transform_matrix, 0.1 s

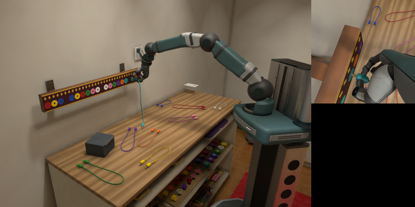R 638 -453 1101, 77 4 -64, -56 -45 -70, 4, tips 20 33 107, 20 57 108, 6 45 62. Base. Camera 710 968 1506, -13 -92 -37, -99 15 0
matrix: 0.316 -0.557 0.768 0.638 -0.894 -0.446 0.044 -0.453 0.318 -0.701 -0.639 1.101; gripper: 0.004; thumb: 0.020 0.033 0.107; index: 0.020 0.057 0.108; middle: 0.006 0.045 0.062
base: 0.000 0.000 0.000

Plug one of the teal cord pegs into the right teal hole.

matrix: 0.314 -0.558 0.768 0.638 -0.894 -0.446 0.042 -0.455 0.319 -0.700 -0.639 1.102; gripper: 0.000; thumb: 0.023 0.059 0.089; index: 0.024 0.033 0.089; middle: 0.006 0.045 0.063
